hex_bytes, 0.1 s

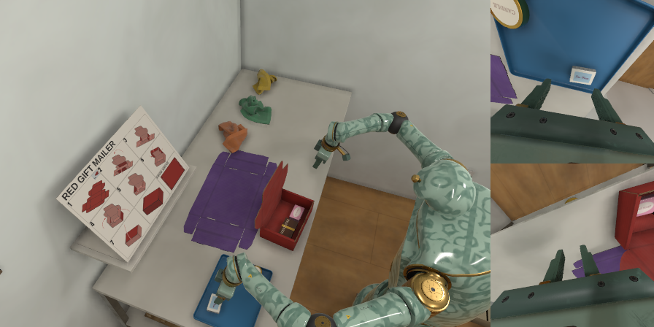R 305 1153 1045, -22 97 12, -47 0 -88, 30. L -83 1206 512, -30 95 9, -30 -1 -95, 78. Base. Camera 1296, 0 74 67, 100 0 0

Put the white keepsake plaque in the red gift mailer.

800800800800800800B967E18298078037E97C84A7800800800
